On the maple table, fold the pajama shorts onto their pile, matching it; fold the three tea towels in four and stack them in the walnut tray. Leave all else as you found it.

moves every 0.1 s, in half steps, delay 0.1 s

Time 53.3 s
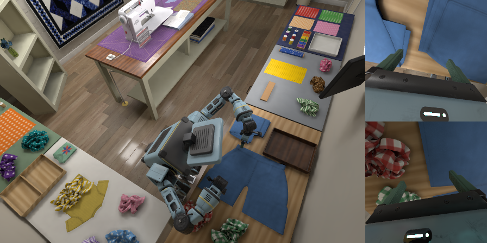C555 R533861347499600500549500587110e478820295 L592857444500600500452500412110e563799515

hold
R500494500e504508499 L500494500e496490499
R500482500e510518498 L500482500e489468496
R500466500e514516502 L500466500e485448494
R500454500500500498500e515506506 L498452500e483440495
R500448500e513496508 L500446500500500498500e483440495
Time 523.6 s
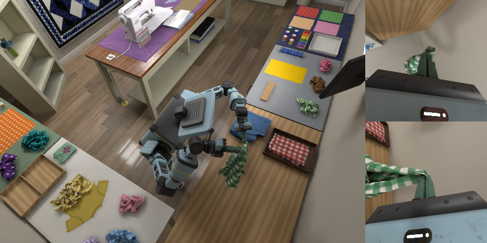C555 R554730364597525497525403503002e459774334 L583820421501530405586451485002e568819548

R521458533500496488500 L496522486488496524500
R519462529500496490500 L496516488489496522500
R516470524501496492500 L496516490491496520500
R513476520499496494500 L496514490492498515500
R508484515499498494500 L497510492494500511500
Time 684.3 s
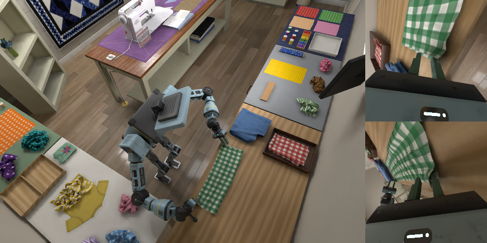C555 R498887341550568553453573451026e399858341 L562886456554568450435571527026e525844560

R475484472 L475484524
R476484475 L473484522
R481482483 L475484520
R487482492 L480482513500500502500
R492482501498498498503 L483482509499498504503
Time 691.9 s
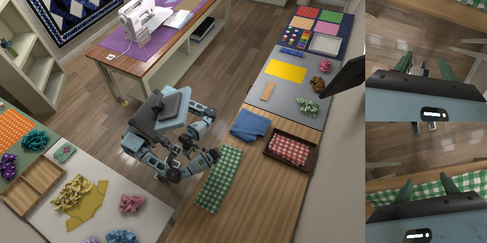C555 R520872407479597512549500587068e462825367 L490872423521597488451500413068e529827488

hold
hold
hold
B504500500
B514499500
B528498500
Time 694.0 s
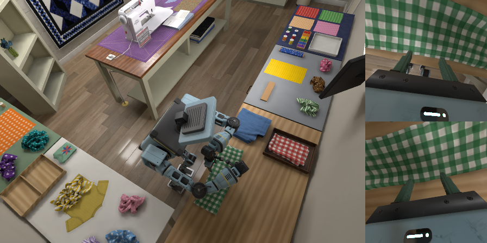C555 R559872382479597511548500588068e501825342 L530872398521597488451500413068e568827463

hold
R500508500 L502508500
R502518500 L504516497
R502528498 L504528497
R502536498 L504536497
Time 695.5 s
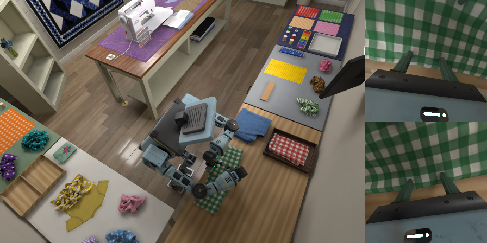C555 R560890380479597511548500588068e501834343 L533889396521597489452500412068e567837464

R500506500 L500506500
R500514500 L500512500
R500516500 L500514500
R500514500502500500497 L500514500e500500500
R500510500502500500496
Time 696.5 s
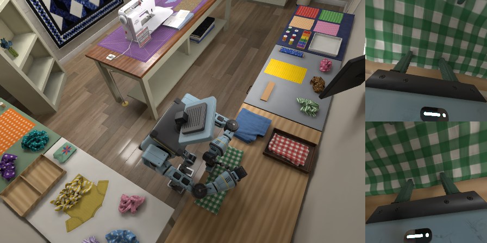C555 R560892381479597511548500588067e501835344 L533891396522597488452500412068e567838464

R498510498502500502490 L500508500500500502490
R498510498502500502490
R498510498500500500490
hold
R500510500502500500490 L500506500500500500490
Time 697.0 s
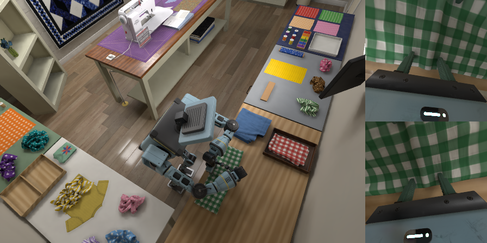C555 R560892380479597511548500588057e501835344 L533891396521597488452500412058e567838464

R500508500502500502490 L500506500500500500490
hold
R500510500500502500503
R500510500500502500490 L500506500500500500490
R498508500502500500490 L502506500500500500490
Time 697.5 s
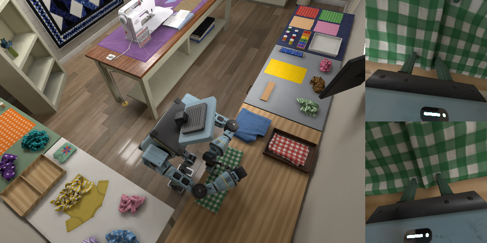C555 R560892380479597511549500587049e501835344 L532891396522597488452500412039e567838464

hold
hold
R500508500500500502490 L500506500500500502490
R500508500500500502490 L500506500500500502490
hold
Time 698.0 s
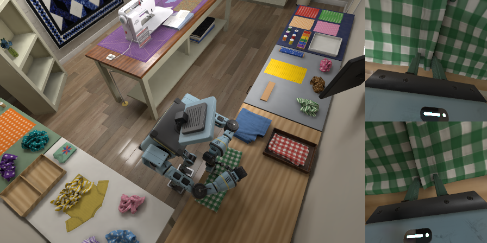C555 R560892381479597511548500588030e501835344 L532891396521597488452500412029e567838464

hold
R498508498500500500490 L502506500500500500490
R498508498500500500490 L502506500500500500490
R500508500500500500490 L500506500500500500503
R500508500
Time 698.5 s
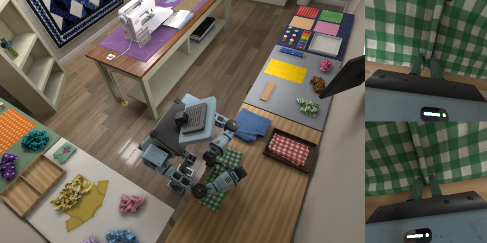C555 R560892380479597511548500588020e501835343 L533891396521597488452500412023e567838465

R500508500502500500503
R500508500502500500492 L500506500500500500490
R500508500500500502490
R500508500500500502495
R500508500500500500503
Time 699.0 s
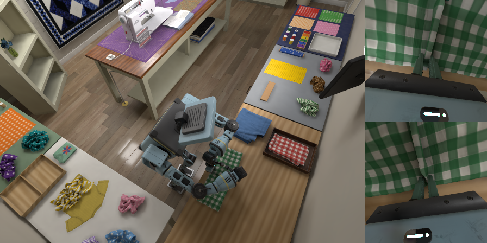C555 R560892381479597511548500588011e501835344 L533891396522597488452500412014e567838465

R500508500500500500494 L500506500500502502493
R498508498500500500493 L500504500500502502493
R498506498500500500494 L500504500502500500494
L500504500502500500494
L500504500500500500495
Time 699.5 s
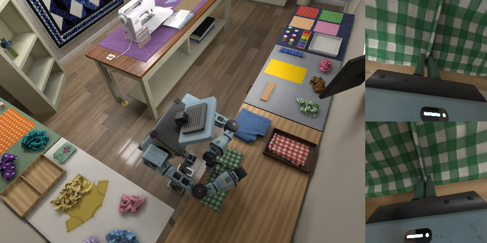C555 R560892381479597511548500588004e500835343 L533891396522597488452500412009e567838465

R500506500 L500504500500500500495
hold
hold
L500504500500500502500
hold
hold
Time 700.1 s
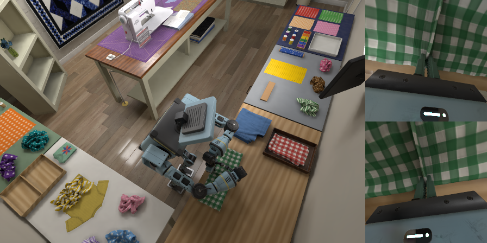C555 R560892381479597511548500588004e500835343 L533891396521597488452500412008e567838464

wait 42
R500504500 L500502500
R500502500 L500500500
R500498500 L500498500
hold
R500496500 L500496500
hold
hold
hold
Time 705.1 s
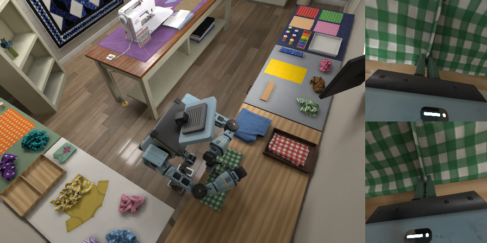C555 R560892381479597511548500588004e500835343 L533891396521597488452500412007e567837465

R500498500 L500498500
R500496500 L500496500
R500492500 L500492500
R500490500 L500490502
R500488498 L500488502
R502488498 L498490500
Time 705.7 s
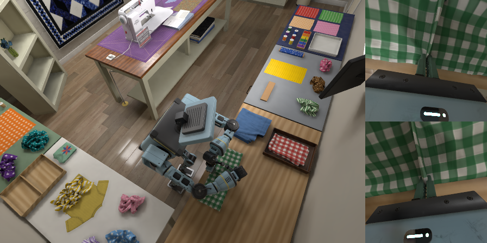C555 R560890381479597511548500588004e500834343 L533889396521597488452500412004e568837465

R502490500 L498492500
R500494500 L498494500500500500490
hold
hold
hold
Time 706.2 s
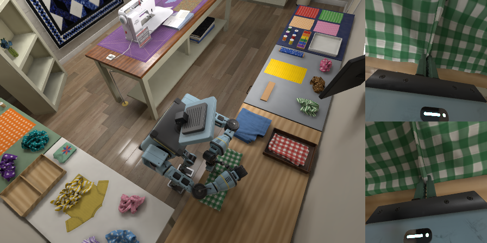C555 R560888380479597511548500588004e501833343 L533887396521597488452500412004e568836464

L500500500
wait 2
R500494500500502500500 L500496500
R500488500 L500492500
R500482500 L500484500500502500500
R500476502 L500480500
R500470502500502500500 L502476500500502500500
R500468500 L502472500
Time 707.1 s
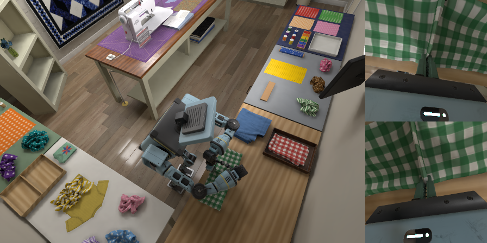C555 R560884381479597512549500587004e501832342 L533884396521597488451500413004e568834464

R500464498 L502466500
R500458500500502500500 L502460500500502500500e504472497
R502450500 L504450499500502498500
R504442499500500498500e504458497 L504442499
R504436499e504446497 L504438499500502498500e504440497
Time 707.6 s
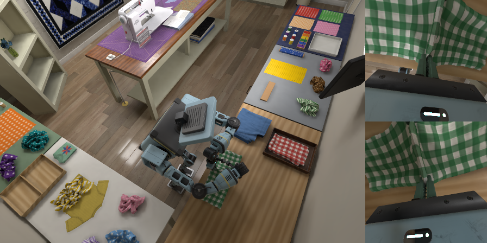C555 R560874381479597512550500586004e501826342 L534874396521597487450500413004e569828464

R504434497500502498500e502448500 L506434499e504428499
R506434497e503446504 L508432499500500498500e502442502
R506438499498502498500e503448506 L506438499e501448504
R504444499e501458506 L504444499500502498500e499442504
R504452499e501462506 L504452499e495448505
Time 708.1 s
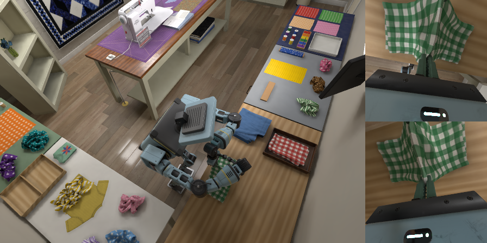C555 R562855380482598511551500586004e502810342 L535855396523596487449500414004e569809464

R504466499e501468508 L504466499
R502478500e499476504 L504478499
Re500486502 L502488500
R502498498500500498500 L500496500
R500500498 L500500500500500498500
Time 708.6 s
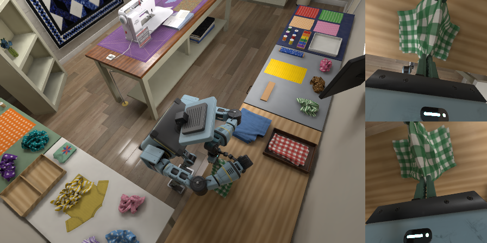C555 R562848380482598511551500586004e502804343 L536848396523596486449500414004e569805464

hold
R500500500
hold
R502498500 L500498500
R502490500500502500500 L502490500500502500500
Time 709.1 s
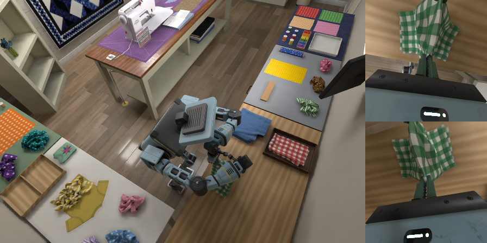C555 R562848380483598511551500586004e501804343 L536848396524596486449500414004e569805464

R506480499500504500500 L506480501500504500500
R510466496500506498500 L513466504498506498500
R513454494499508496500 L519454505497508496500e503472520
R517444491497512496500 L525444504499512496500e498444527
R519440493497514496500 L527440504499514496500e496444527
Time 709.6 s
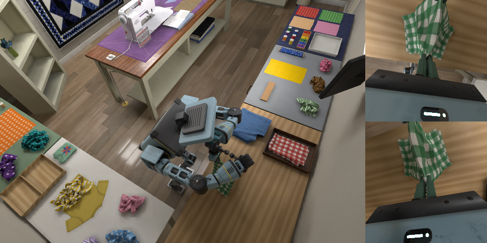C555 R565839379485598511556499583004e502798346 L539839396525595484444500417004e569798469

R519442493499516496500e502458524 L529442505499514496500e500464526
R521442491499516494500e500456524 L531442505499516494500e502474524
R519450491499516494500 L531450503499516494500
R515460492499516496500 L529460503499516496500
R515468494499518494500 L529468503499518496500
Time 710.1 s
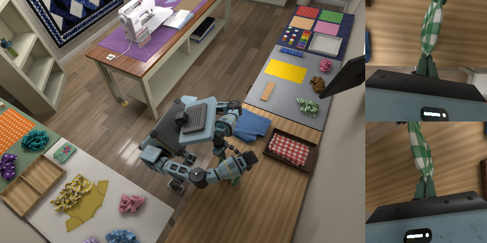C555 R570824376491599512568497574004e502790352 L547825398526594479433502426004e570791475

R513476494499520494500 L531474505499518494500
R511480492499522494500 L531480505499520494500
R511480490499524492500 L533482505499522494500
R511482490501526492500 L535482505501524492500
R511482490501528492500 L535482507501526492500
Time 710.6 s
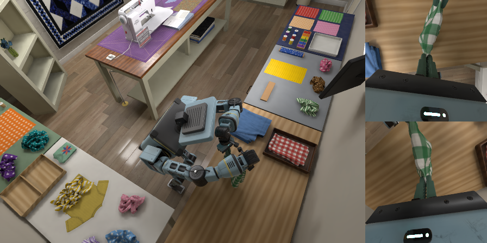C555 R573818374499599512581493559004e501787351 L555818399526593474420506440004e571791481

R510484488501528492500 L537484506501528492500
R510484488503528491500 L537484506501528492500
R508486489503530491500 L537486504500528490500
R508486489502530489500 L537486502500528490500
R506488489502530489500 L536488500502528489500
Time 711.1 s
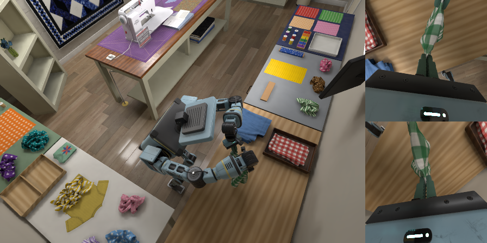C555 R576814371511599512593486534004e498785348 L565814400526591468408513463004e573793487

R506490489503530491500 L536490498502526489500
R509492491503528491500 L534492495502526489500e502500510
R509494491503528491500 L533494493502526489500e501500506
R509494491502528489500 L535494490502524489500e500500502
R508496489504528489500 L537496488504524487500
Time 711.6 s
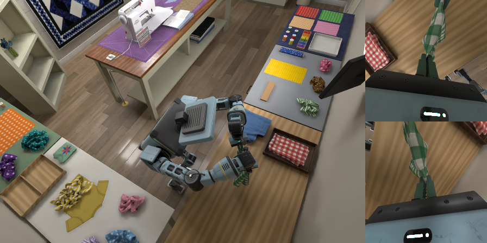C555 R577812369521597511597478510004e495783344 L574812399526589464404522484003e574793489

R508494489504528487500 L538494486504526485500
R510496488504530487500 L540496484506528485500
R511496490504532485500 L542496483506530487500
R511496490504532485500 L544494481504528485500
R508496489506530485500 L544494481504528485500
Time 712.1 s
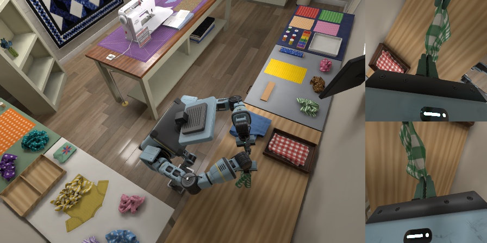C555 R580811366535594506593467483004e491783340 L585811395527588461406533510003e574794487

R509496491506528485500 L540496482506526485500
R507496491506526485500 L538498482506524487500
R507496493506524487500 L534496484504522487500
R507496493506520489500 L531496489504518489500
R505496495507516491500 L525498490503516491500
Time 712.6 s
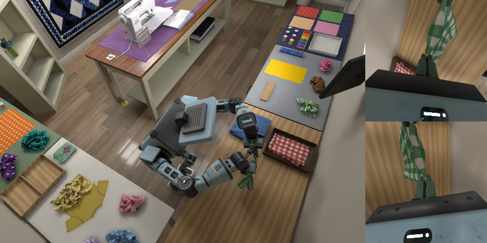C555 R583809363549587499578456456004e486782335 L596809390528586458417544534003e573795482

R503498495503512493500 L517500491503512493500
R501498496501508496500 L512500496501506496500
L506498499
hold
hold
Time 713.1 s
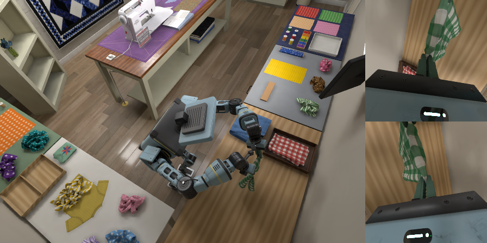C555 R583809362552585497573454449004e485782334 L599809389529586457421546540003e573795481

hold
hold
hold
hold
hold
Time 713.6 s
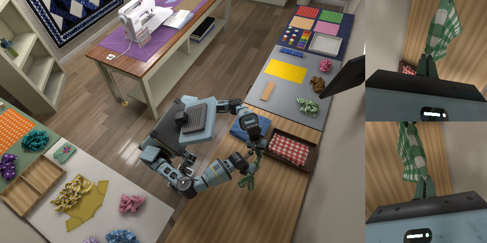C555 R583809362552585497573454449004e485782334 L599809389529586457421546540003e573795481

hold
hold
hold
B500501500
B502504500
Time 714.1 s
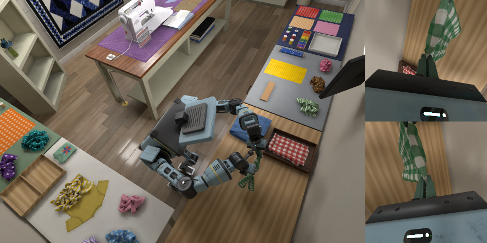C555 R583809362552585497573454449004e485782334 L599809389529586457421546540003e573795481

B505508500
B507511500
R504502501500500500500 B509514500
B511518500
B512521501
